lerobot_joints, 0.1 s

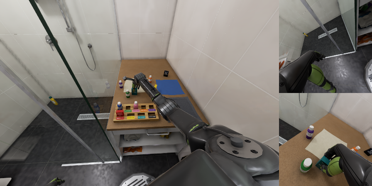R joints 53 17 -22 52 17 -63 34, 701 -285 875, 6 16 -99, 92 -39 0, 16, tips 16 32 124, 21 63 126, 4 61 126, -12 58 122, -28 59 110. L joints -30 42 -3 120 22 -57 26, 281 321 723, -17 0 -98, -98 0 17, 96, tips 15 12 123, 21 -106 124, 4 -106 125, -13 -107 122, -28 -104 102. Torso joints 446. Base. Head -27 42. Camera 97 -37 1422, 66 -34 -67, -45 -89 0
{"right_j1.pos": 52.7, "right_j2.pos": 17.4, "right_j3.pos": -22.0, "right_j4.pos": 51.6, "right_j5.pos": 17.2, "right_j6.pos": -63.1, "right_j7.pos": 33.6, "right_grip.pos": 16, "right_thumb_x.pos": 15.7, "right_thumb_y.pos": 31.6, "right_thumb_z.pos": 124.2, "right_index_x.pos": 20.8, "right_index_y.pos": 63.4, "right_index_z.pos": 125.5, "right_middle_x.pos": 4.0, "right_middle_y.pos": 61.0, "right_middle_z.pos": 125.5, "right_ring_x.pos": -12.4, "right_ring_y.pos": 57.8, "right_ring_z.pos": 122.2, "right_little_x.pos": -27.9, "right_little_y.pos": 58.7, "right_little_z.pos": 109.6, "left_j1.pos": -30.2, "left_j2.pos": 41.8, "left_j3.pos": -2.6, "left_j4.pos": 120.2, "left_j5.pos": 22.2, "left_j6.pos": -57.5, "left_j7.pos": 25.6, "left_grip.pos": 100, "left_thumb_x.pos": 15.0, "left_thumb_y.pos": 12.0, "left_thumb_z.pos": 123.1, "left_index_x.pos": 21.1, "left_index_y.pos": -105.7, "left_index_z.pos": 124.2, "left_middle_x.pos": 4.0, "left_middle_y.pos": -106.2, "left_middle_z.pos": 125.3, "left_ring_x.pos": -12.6, "left_ring_y.pos": -106.9, "left_ring_z.pos": 121.5, "left_little_x.pos": -28.2, "left_little_y.pos": -104.4, "left_little_z.pos": 102.2, "t1.pos": 446.4, "forward.pos": 0.0, "left.pos": 0.0, "turn_left.pos": 0.0, "pan.pos": -27.0, "tilt.pos": 41.9}

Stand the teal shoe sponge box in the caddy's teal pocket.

{"right_j1.pos": 52.7, "right_j2.pos": 17.4, "right_j3.pos": -22.0, "right_j4.pos": 51.6, "right_j5.pos": 17.3, "right_j6.pos": -63.1, "right_j7.pos": 33.6, "right_grip.pos": 1, "right_thumb_x.pos": 15.5, "right_thumb_y.pos": 41.1, "right_thumb_z.pos": 121.5, "right_index_x.pos": 20.7, "right_index_y.pos": 57.5, "right_index_z.pos": 123.5, "right_middle_x.pos": 4.1, "right_middle_y.pos": 57.1, "right_middle_z.pos": 123.6, "right_ring_x.pos": -12.0, "right_ring_y.pos": 55.1, "right_ring_z.pos": 121.1, "right_little_x.pos": -27.9, "right_little_y.pos": 58.7, "right_little_z.pos": 109.6, "left_j1.pos": -30.2, "left_j2.pos": 41.8, "left_j3.pos": -2.6, "left_j4.pos": 120.2, "left_j5.pos": 22.2, "left_j6.pos": -57.5, "left_j7.pos": 25.6, "left_grip.pos": 100, "left_thumb_x.pos": 15.0, "left_thumb_y.pos": 12.0, "left_thumb_z.pos": 123.1, "left_index_x.pos": 21.1, "left_index_y.pos": -105.6, "left_index_z.pos": 124.2, "left_middle_x.pos": 4.0, "left_middle_y.pos": -106.2, "left_middle_z.pos": 125.3, "left_ring_x.pos": -12.6, "left_ring_y.pos": -106.9, "left_ring_z.pos": 121.5, "left_little_x.pos": -28.2, "left_little_y.pos": -104.4, "left_little_z.pos": 102.2, "t1.pos": 446.4, "forward.pos": -0.2, "left.pos": 0.0, "turn_left.pos": 0.0, "pan.pos": -27.1, "tilt.pos": 41.8}
